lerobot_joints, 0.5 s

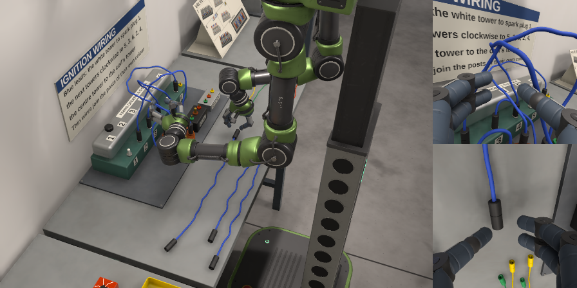R joints -22 -14 97 1 -111 23, 325 -158 53, 23 -17 -96, 97 6 23, 29, tips 0 -23 146, 12 22 146, -12 22 146. L joints 7 -8 88 91 -86 -10, 520 62 260, 77 -63 -1, -63 -77 0, 28, tips 0 23 145, 12 -22 147, -12 -22 147. Torso joints 824. Base. Camera -201 1328 1420, 28 -68 -68, -93 -38 0
{"right_j1.pos": -21.8, "right_j2.pos": -14.0, "right_j3.pos": 96.7, "right_j4.pos": 0.9, "right_j5.pos": -111.1, "right_j6.pos": 23.4, "right_grip.pos": 23, "right_thumb_x.pos": 0.0, "right_thumb_y.pos": -23.3, "right_thumb_z.pos": 145.7, "right_index_x.pos": 11.5, "right_index_y.pos": 22.4, "right_index_z.pos": 146.4, "right_middle_x.pos": -11.5, "right_middle_y.pos": 22.3, "right_middle_z.pos": 146.3, "left_j1.pos": 6.7, "left_j2.pos": -8.3, "left_j3.pos": 87.9, "left_j4.pos": 90.5, "left_j5.pos": -85.9, "left_j6.pos": -10.1, "left_grip.pos": 22, "left_thumb_x.pos": 0.0, "left_thumb_y.pos": 23.1, "left_thumb_z.pos": 145.4, "left_index_x.pos": 11.5, "left_index_y.pos": -22.5, "left_index_z.pos": 146.6, "left_middle_x.pos": -11.5, "left_middle_y.pos": -22.1, "left_middle_z.pos": 146.6, "t1.pos": 823.7, "forward.pos": 0.0, "left.pos": 0.0, "turn_left.pos": 0.0}

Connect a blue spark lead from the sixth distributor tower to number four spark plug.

{"right_j1.pos": -21.7, "right_j2.pos": -13.9, "right_j3.pos": 96.6, "right_j4.pos": 0.9, "right_j5.pos": -111.1, "right_j6.pos": 23.3, "right_grip.pos": 23, "right_thumb_x.pos": 0.0, "right_thumb_y.pos": -24.2, "right_thumb_z.pos": 145.8, "right_index_x.pos": 11.5, "right_index_y.pos": 23.4, "right_index_z.pos": 146.8, "right_middle_x.pos": -11.5, "right_middle_y.pos": 22.4, "right_middle_z.pos": 146.3, "left_j1.pos": 5.2, "left_j2.pos": -9.5, "left_j3.pos": 91.3, "left_j4.pos": 90.8, "left_j5.pos": -84.5, "left_j6.pos": -8.0, "left_grip.pos": 22, "left_thumb_x.pos": 0.0, "left_thumb_y.pos": 23.2, "left_thumb_z.pos": 145.1, "left_index_x.pos": 11.5, "left_index_y.pos": -22.0, "left_index_z.pos": 146.6, "left_middle_x.pos": -11.5, "left_middle_y.pos": -22.0, "left_middle_z.pos": 146.1, "t1.pos": 823.7, "forward.pos": 0.0, "left.pos": 0.0, "turn_left.pos": 0.0}
